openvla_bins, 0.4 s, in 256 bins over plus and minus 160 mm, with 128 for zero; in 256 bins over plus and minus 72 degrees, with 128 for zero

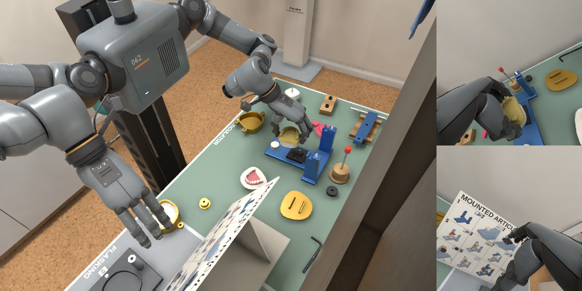R -139 117 536, 13 65 75, 68 49 -54, 96, tips 17 -13 122, 29 106 123, 6 107 125, -18 107 121. L 213 -31 858, 16 67 72, -91 -18 36, 56, tips 16 -11 124, 27 -85 124, 6 -82 124, -13 -42 57. Base. Camera 766, -14 -65 -75

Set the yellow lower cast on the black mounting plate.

128 128 128 128 128 128 255 128 128 128 128 128 128 128 128 128 128 128 128 138 131 127 121 94 90 109 128 128 128 128 128 128 128 128 128 128 128 128 128 128 128
